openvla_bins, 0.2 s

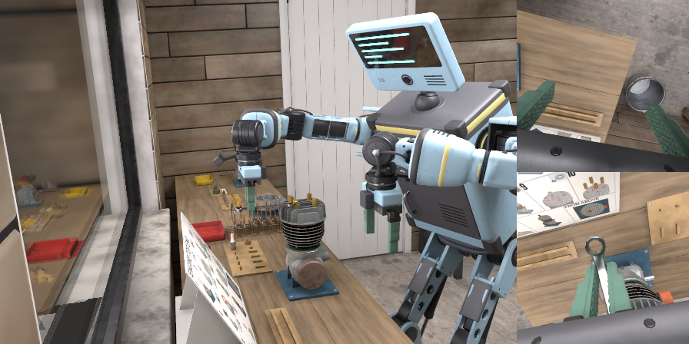R -22 95 1332, 3 97 23, -17 -22 96, 12. L 282 151 1088, 5 97 24, 19 22 -96, 110. Base. Camera 672, -6 -97 -23

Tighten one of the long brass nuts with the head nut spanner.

129 127 132 128 132 129 1 128 128 128 128 128 128 255 128 128 128
